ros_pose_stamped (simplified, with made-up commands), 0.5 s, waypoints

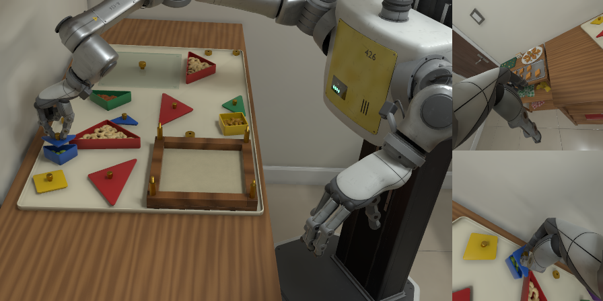R 802 -242 84, 0 -1 -100, 87 -50 1, 2, tips 16 37 134, 17 61 135, 7 49 68, -11 47 60. L 472 423 234, 0 0 -100, -100 0 0, 104, tips 9 10 133, 25 -112 135, 6 -113 135, -11 -113 131. Base. Camera 943 894 810, -39 -72 -57, -90 43 6
right_pose: {position: {x: 0.8019, y: -0.2416, z: 0.0838}, orientation: {x: 0.865, y: 0.502, z: -0.002, w: 0.007}}
right_gripper: {position: 0.0021}
right_thumb: {thumb_x: 0.0163, thumb_y: 0.0366, thumb_z: 0.1338}
right_index: {index_x: 0.0173, index_y: 0.0611, index_z: 0.1349}
right_middle: {middle_x: 0.0069, middle_y: 0.0487, middle_z: 0.0679}
right_ring: {ring_x: -0.0109, ring_y: 0.0471, ring_z: 0.0602}
left_pose: {position: {x: 0.4725, y: 0.4232, z: 0.2337}, orientation: {x: -0.707, y: 0.707, z: -0.002, w: 0.000}}
left_gripper: {position: 0.1037}
left_thumb: {thumb_x: 0.0088, thumb_y: 0.0099, thumb_z: 0.1331}
left_index: {index_x: 0.0249, index_y: -0.1124, index_z: 0.1349}
left_middle: {middle_x: 0.0065, middle_y: -0.1126, middle_z: 0.1353}
left_ring: {ring_x: -0.0113, ring_y: -0.1133, ring_z: 0.1313}
base: {forward: 0.0000, left: 0.0000, turn_left: 0.000}

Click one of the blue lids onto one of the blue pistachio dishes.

right_pose: {position: {x: 0.8019, y: -0.2435, z: 0.0767}, orientation: {x: 0.865, y: 0.502, z: -0.002, w: 0.006}}
right_gripper: {position: 0.0000}
right_thumb: {thumb_x: 0.0158, thumb_y: 0.0496, thumb_z: 0.1298}
right_index: {index_x: 0.0194, index_y: 0.0483, index_z: 0.1300}
right_middle: {middle_x: 0.0069, middle_y: 0.0487, middle_z: 0.0677}
left_pose: {position: {x: 0.4724, y: 0.4230, z: 0.2338}, orientation: {x: -0.707, y: 0.707, z: -0.001, w: 0.001}}
base: {forward: -0.0001, left: -0.0001, turn_left: 0.000}
